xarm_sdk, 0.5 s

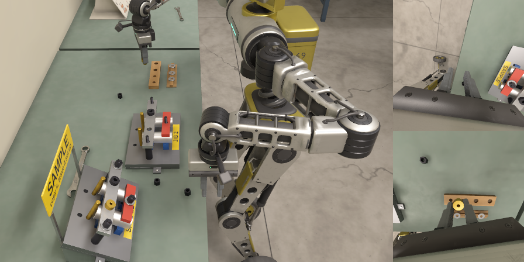R 392 -310 111, 0 -1 -100, 16 -99 1, 24. L 240 450 173, 0 0 -100, 100 -10 0, 26. Base. Camera 355 1099 924, -9 -76 -65, -99 12 0
right.set_servo_cartesian([391.9, -309.7, 111.1, 179.6, 0.1, 9.4])
right.set_gripper_position(184)
left.set_servo_cartesian([239.9, 450.1, 173.2, 179.8, -0.1, 84.3])
left.set_gripper_position(199)
base.move(0.0, 0.0, 0.0)

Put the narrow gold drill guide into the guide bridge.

right.set_servo_cartesian([423.0, -193.6, 125.7, 179.8, 0.0, 9.4])
right.set_gripper_position(3)
left.set_servo_cartesian([239.6, 450.1, 172.6, 179.8, -0.1, 84.3])
base.move(-0.1, 0.0, 0.0)
